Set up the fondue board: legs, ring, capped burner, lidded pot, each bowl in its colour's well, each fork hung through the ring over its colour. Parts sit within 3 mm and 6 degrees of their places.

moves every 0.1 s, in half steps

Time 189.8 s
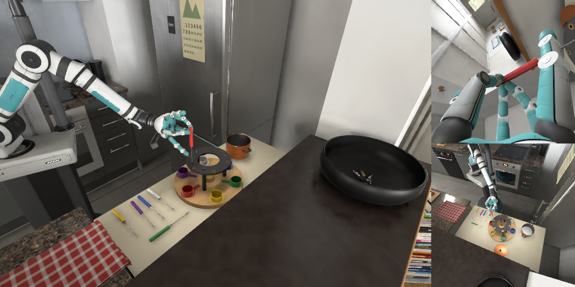C533 R474619452592499460540501592006t500489646i594470644m505510644r494509646l411471645e342550463

hold
R498496501
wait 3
R499500498
R502502499
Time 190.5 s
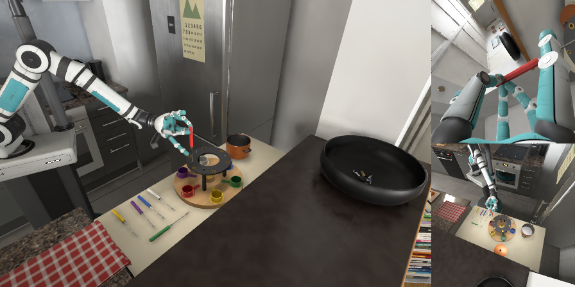C533 R474619452592499460540501592006t500489646i594470644m505510644r494509646l411471645e342551463

R505504496
R503504498
Rt499519488m488481482r509484489
R497504500
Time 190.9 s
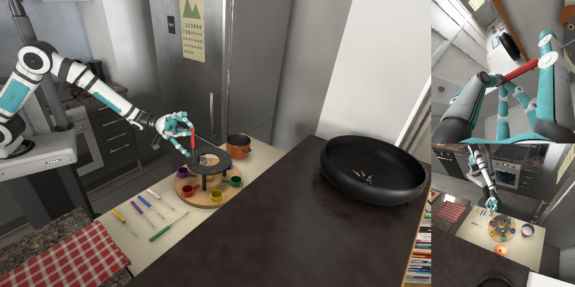C533 R475620452592499460540501592006t500489646i594470644m505510644r494509646l411471645e343552463

R497508500
R497510500
hold
hold
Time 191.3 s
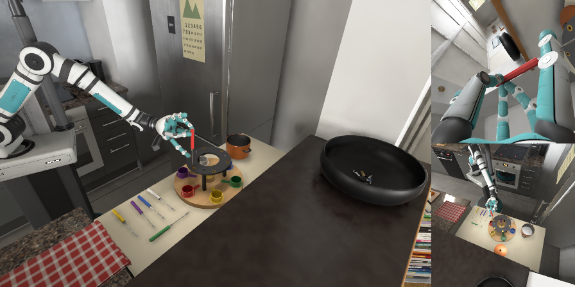C533 R475621452592498460540501592006t500489646i594470644m505509644r494509646l411471645e344552463

hold
Rt499519487m488480482
Rt499519487
Rt499519487r509484488
Rt499519488m489480482
Rt499519488
Rt498519488
R497496500t498519488
R497488500t498519488
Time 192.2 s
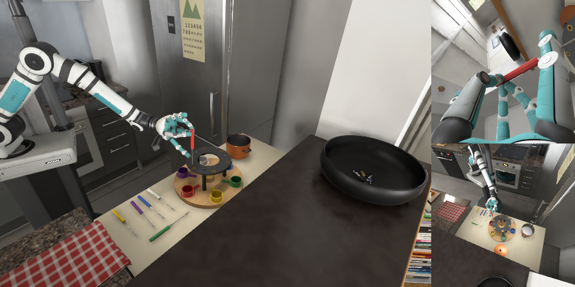C533 R475621452592498460540501592006t500488646i594470644m505509644r494509646l411471645e344552463

Rt498519488
Rt498519488r508484489
Rt498519488
R497496500t498519488
Rt498519488
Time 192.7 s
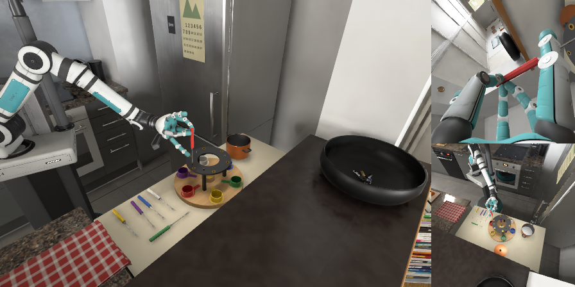C533 R475620452592499460540501592006t500488646i594470644m505509644r494509646l411471645e343551463

Rt498519488
Rt498519488
Rt498519488
Rt498519488
R494498502501500494500t498519488
R492498503500500490500t498519488
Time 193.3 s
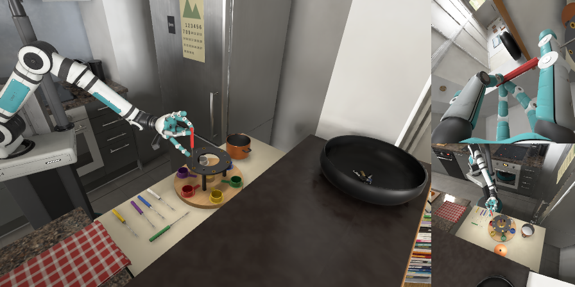C533 R475619452592496460540499592006t500488646i594470644m505509644r494509646l411471645e343552463

R495500504t498519488
R497498502500500497500t498519488m489479482
Rt498519488
Rt498519487
Rt498519487
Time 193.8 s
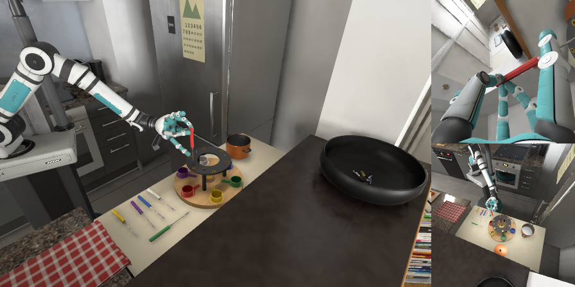C533 R474620452591495460540498592006t500488646i594470644m505509644r494509646l411471645e344552463

Rt498519487
Rt498519488
Rt498519488r508485489
Rt498519488m489479481
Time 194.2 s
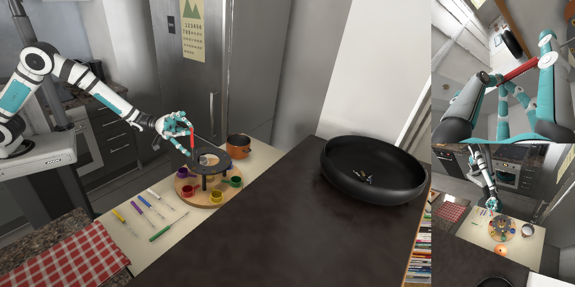C533 R474620452591495460540498592006t500488646i594470644m505509644r494509646l411471645e344552463

R497500500t498519488
R500502500t498519488
R500506500t498519488
R497508500t498519488
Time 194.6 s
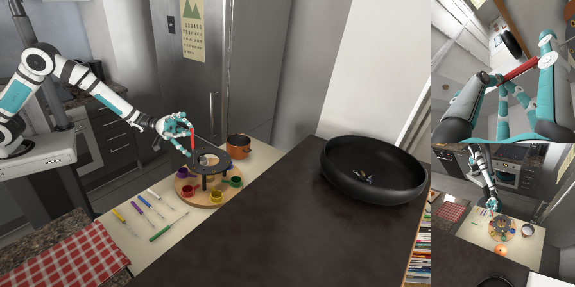C533 R475621452591495460540498592006t500488646i594470644m506509644r494509646l411471645e345553463

R496508501t498519488
Rt498519488
Rt498519488
Rt498519488
Rt498519488
Rt498519488
Rt498519488
Rt498519488
Rt498519488
R499502498t498519488
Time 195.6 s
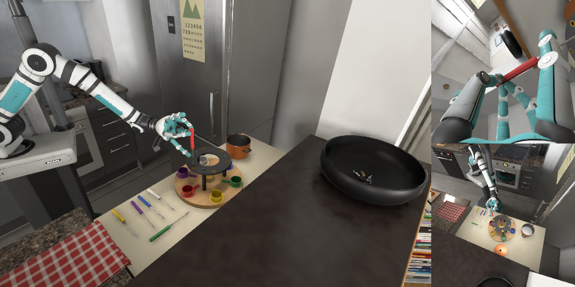C533 R475621453591494460540498592006t500488646i594470644m505509644r494509646l411471645e345553463

R499494498t498519488
R496488498t498519488r508485490
Rt498519488
Rt498519488
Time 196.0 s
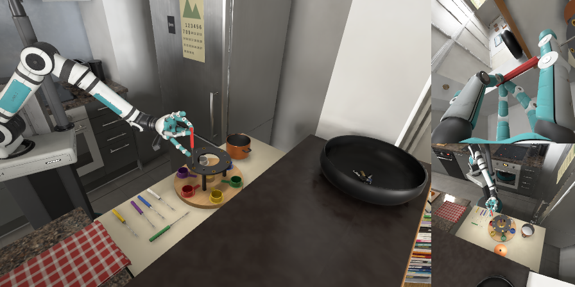C533 R475620452591495460540499592006t500488646i594470644m506509644r494509646l411471645e344553463

Rt498519488
Rt498519488
Rt498519488
Rt498519488
Rt497519488r507485490
Rt497519488
R498498501t497520488
R501498504t497520488m489479481
R502498506t497520488
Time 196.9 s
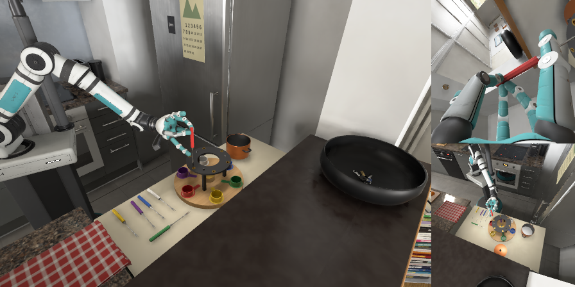C533 R475620453591495460540498592006t500488647i594470644m506509644r494509646l411471645e345553463

Rt497520487
R498502501t497520487
R499506498t497520487
R499508498t497520487
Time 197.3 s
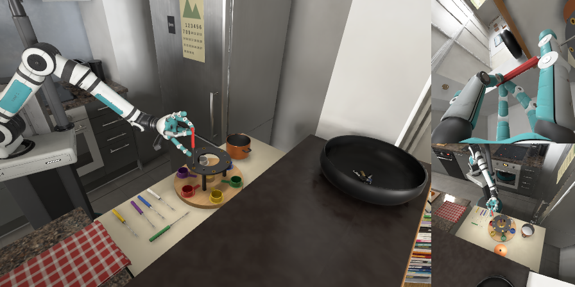C533 R475621453591495460540498592006t500488647i594470644m506509644r494509646l411471645e345553464

R497506500t497520487
Rt497520487
Rt497520487
R497498500t497520487
Rt497520487
Rt497520487
Rt497520487
Rt497520487
Rt497520487r506485490
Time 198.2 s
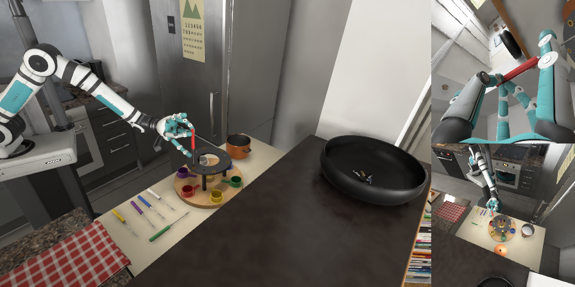C533 R475622453591495460540498592006t500488647i594470644m506509644r494509646l411471645e346554464

R497502500t497520487
R497508500t497520487
R496516498502500499500t497520487
R492522493503500498500t497520487
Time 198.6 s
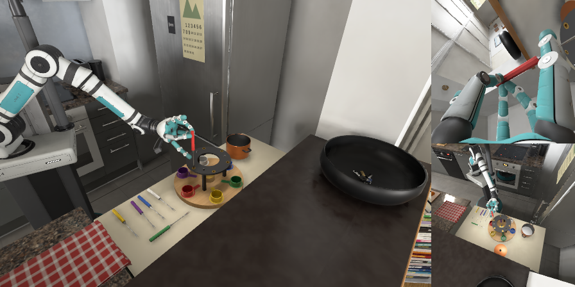C533 R475625453591494460540497592006t500488647i594470644m506509644r494509646l411471645e347555464

R491536492503500498500t497520487
R495558496t497520487
R497576500t497520487
R498580501t497520487
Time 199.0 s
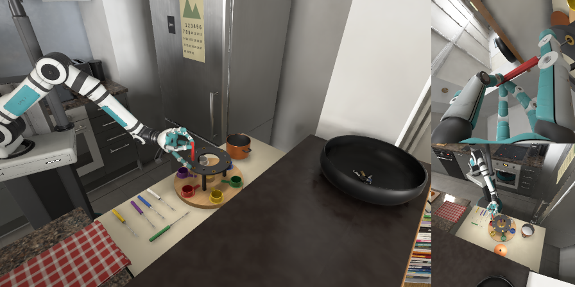C533 R475639452591494460540496592006t500488647i594470644m506509644r494509646l411471645e353561465

R497568500t497520487
R497546500t497520487
R497524500t497520487
R497508500t497520487
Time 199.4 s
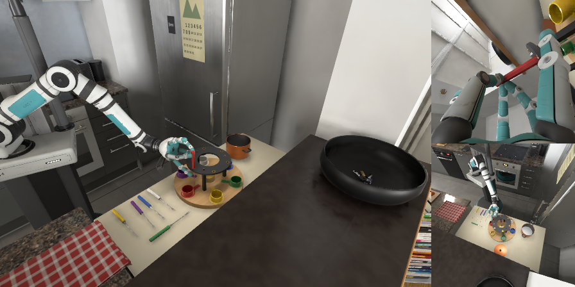C533 R475648452591494460540496592006t500488647i594470644m506509644r494509646l411471645e358569466

Rt497520487
Rt497520487
Rt497520487
Rt499512493m494487490r503491495
R497496500t500501499m499499499r500499499
Rt500499500m500501500r500501500
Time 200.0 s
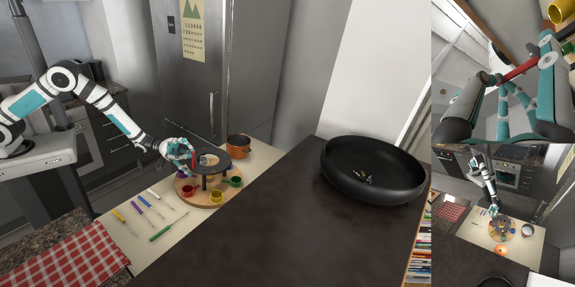C533 R475648452591494460540496592008t500487647i594470644m506509644r493509646l411471645e358569466

R497496500m500501500r500501500
Rt500499500m500501500r500501500
Rt500497500i505498497m502503501r498503500l493498497
Rt500493500i511497493m505507501r496506500l485495492
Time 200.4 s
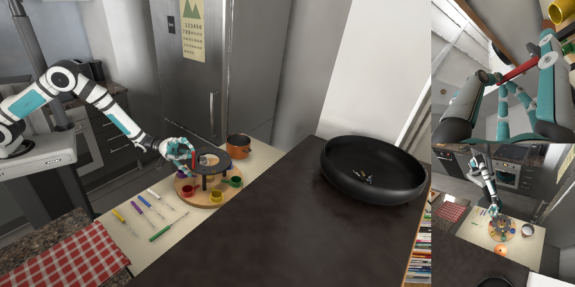C533 R474648452591494460540496592013t500485647i596469642m508511645r492511646l407470643e358569466

Rt500491500i510497493m507510502r494508500l484495490
R498492501t500490499i508497494m508510501r494509500l486495489
R498478501t500494500i507498494l492497493
R494462499i508497493m502503501l491497492
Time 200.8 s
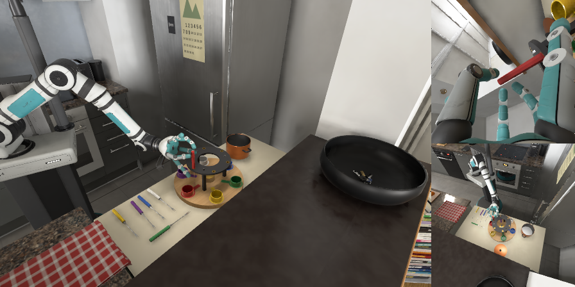C533 R475645452591494460540496592035t500475647i607465634m516521646r486520646l393465635e357567466

R492450499500504503500t500499500i507498494m500500501
R483456497499512508500l496499496
R468482501497524522500l497499497
R456508500496530535500r499500500l497499497
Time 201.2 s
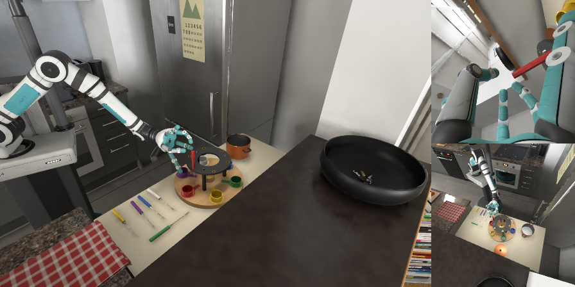C533 R469639452586504449551503586036t500474646i613464629m515521647r485521646l390464632e351560467

R448526501500532544500
R444538499506532552500
R443542497513530555500
R443546497520524555500
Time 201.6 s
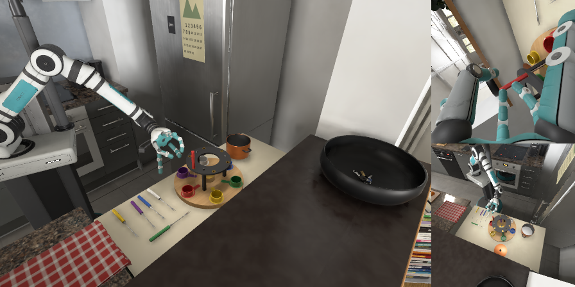C533 R457649451564538433564521574036t500474646i613464629m515521647r485521646l389464631e346556470

R443550497528520554500
R444552494534516552500
R444556494538512549500
R442560493543510545500
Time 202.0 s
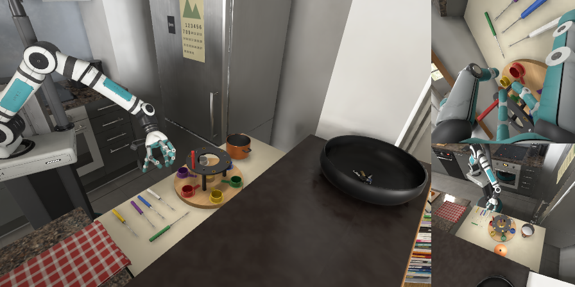C533 R444663451536574443562526573036t500474646i613464629m515521647r484521646l389464630e344553467

R444560492550508540500
R444564492552506534500
R444570492553506528500
R446574490551508525500
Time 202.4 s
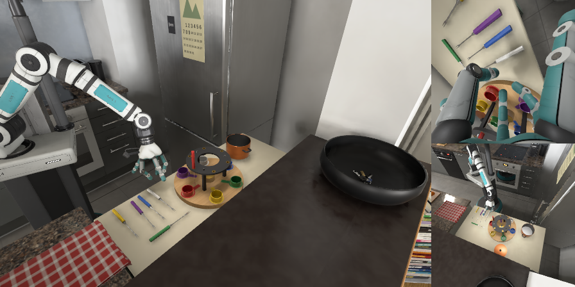C533 R431678450513596475561512578036t500474646i613464629m515521647r484521646l389464630e344552459

R450576492546508518500
R461566494536508511500
R476548495520506507500
R489528498509502506500
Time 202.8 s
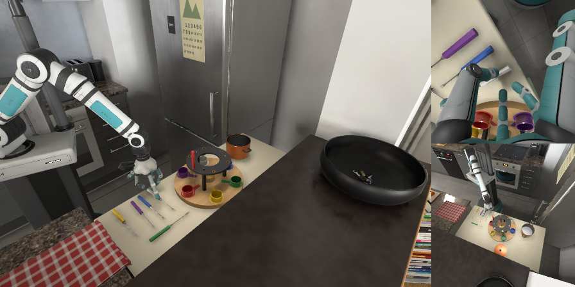C533 R424691450504600496565500576036t500474646i613464629m515521647r484521646l389464630e349556452

hold
R496500501
hold
hold
hold
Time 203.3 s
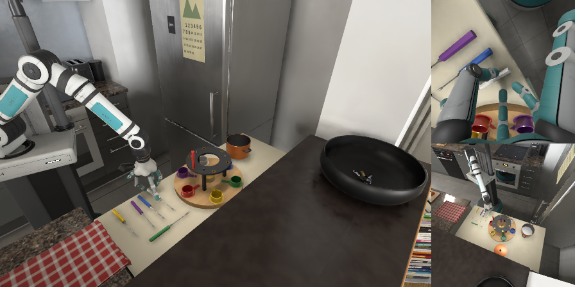C533 R424692450504600497565500576036t500474646i613464629m515521647r484521646l389464630e350557452

R497510500t500503500m498497499r502498500l499500499
R496520498499500498500t500505500m497495499r503497500
R497528500m497496500r503497500
R497528500t500505500m497496500r503496500l498499498
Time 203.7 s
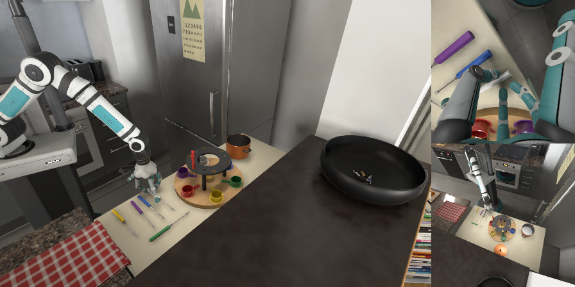C533 R424696449504600496565500576028t500478646i613464629m513517646r487519646l390464632e352559452

R499520498t500505500m497496500r502496500
R497510500t500505500m497496500r502496500
Rt500505500m497496500r503496500
Rt500505500r503496500
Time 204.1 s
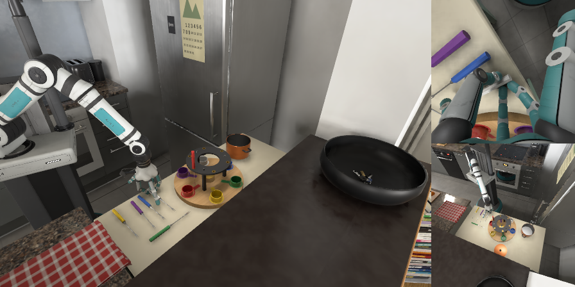C533 R424699449504600496565500576017t500484646i613464629m509513646r489514647l388464630e353560452

R497502500t500505500m498497500r503496500
Rt500499500m501500500r503496500
Rt500504497m498497498r502497498
Rt500514492i497501502m493490494r507490493l501501501
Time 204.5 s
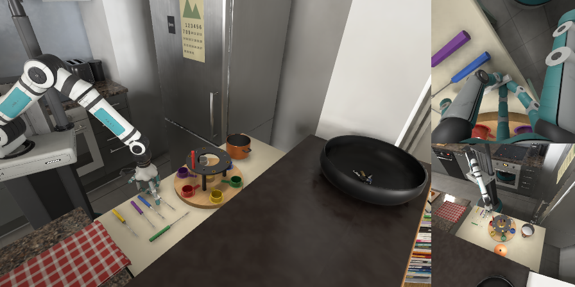C533 R424699449504600496565500576013t500485647i613464629m509512646r492512647l388464630e353560452

R497498500t500522486i494502505m488485489r510485488l504502504
R497492500t500524484i494502505m488483487r511483487l507502506
R497480500i494502505m490483487l507502506
R498466501502500499500t500522485i494502505m491483488l507502505
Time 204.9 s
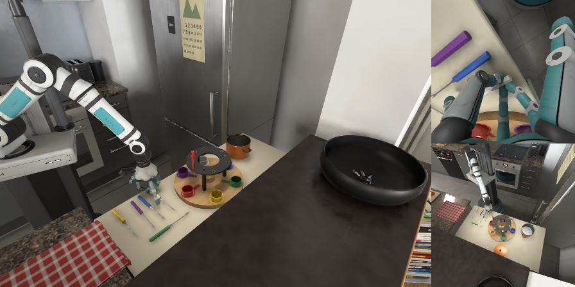C533 R424698449504600496565500576009t500488646i606466635m506511645r493511646l394466636e352559452

R502440503504504495500i494502505
R506416505507510490500i494502504l503501502
R517400513517520485500i494502504r509483488
R527394520527530483500
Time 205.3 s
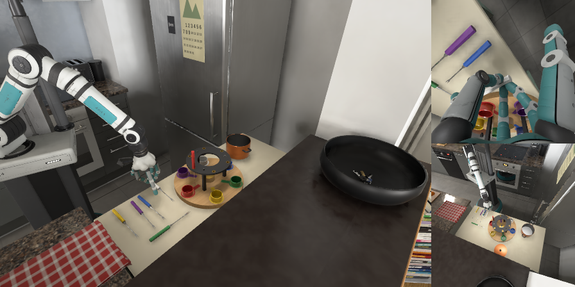C533 R426681451512599503570490570009t500488646i599468640m506511645r493511646l403469642e343550451

R538392524536538481500i495501503m492482488
R543396528541540482500
R547402530545540484500
R550406530550540483500i498501501
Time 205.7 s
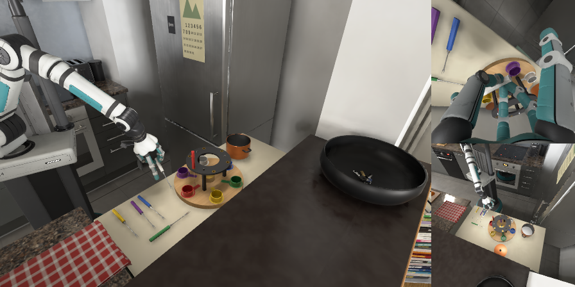C533 R437658458529592526584463539009t500488646i595469643m506511645r493511646l403469642e334543448

R551410532553540484500
R551416532554538485500
R552420534555536487500i498501501m492482488r508482488
R553424535555536487500
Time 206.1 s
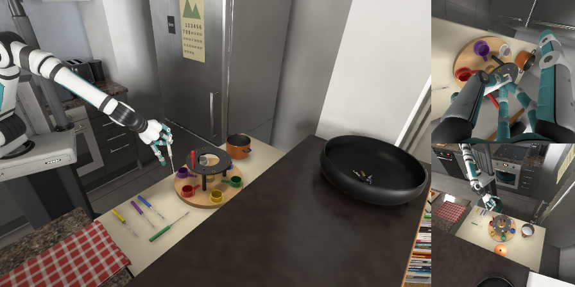C533 R449639466549573548584447495009t500488646i593470644m506511645r493511646l403469642e330542446

R553428538556534488500
R554432540559534489500
R556438538559532489500i498500501m493481488
R557442540557532490500
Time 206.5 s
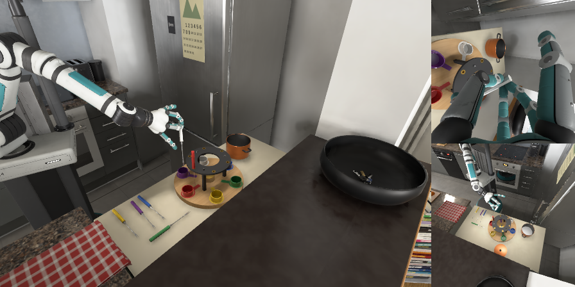C533 R462623474568545558573452451009t500488646i592471644m506511645r493511646l403469642e332543447

R558448542558532492500
R558456544558530492500
R556470543555528494500
R552488541552528496500
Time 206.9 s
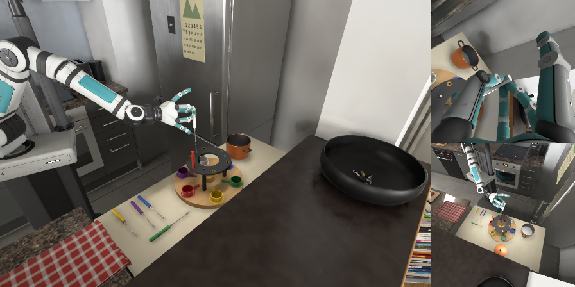C533 R476612483583516554556478420009t500488646i590470645m507511645r493511646l403469642e338547451

R542512534543524501500m494481488r507482488
R529532526530516503500
R516536515515508504500
R505532506505504504500
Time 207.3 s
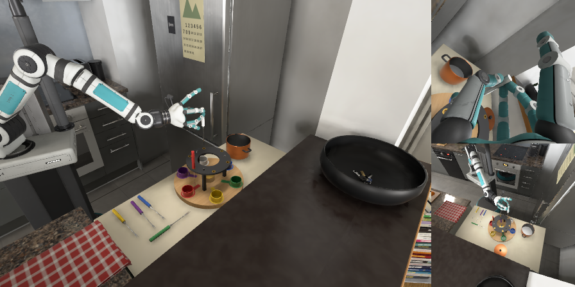C533 R485617488589506545545499411009t500488646i590470645m507510645r493511646l403469642e346553455

R497516502
R496504501
hold
hold
Rr506481488
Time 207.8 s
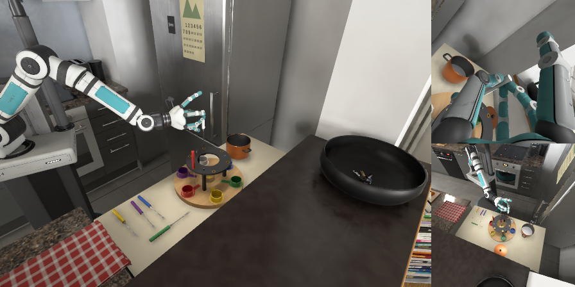C533 R485619488589507544545499410009t500488646i590470645m507510645r493511646l403469642e347554455

hold
hold
R497500502
R496502505
R496504505m495480487r505482488
